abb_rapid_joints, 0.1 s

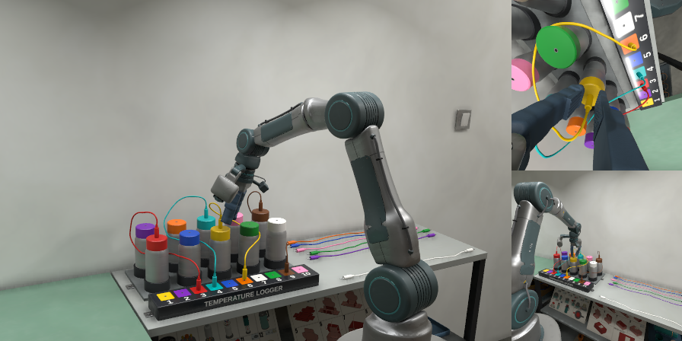R joints 2 18 96 13 53 -40, 613 30 200, 23 18 -96, -53 85 3, 22. Torso joints 18. Base. Camera -544 979 691, 72 -66 -22, -67 -74 3
MoveAbsJ [1.5,18.3,96.0,13.4,53.1,-40.2], vmax, fine, tool0;
g_MoveTo 21.9;
Set_torso [18.4];
Set_base [0.0,0.0,0.0];

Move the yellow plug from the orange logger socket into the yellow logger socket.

MoveAbsJ [0.8,15.1,93.4,9.9,59.1,-32.7], vmax, fine, tool0;
Set_base [-0.1,0.1,0.0];
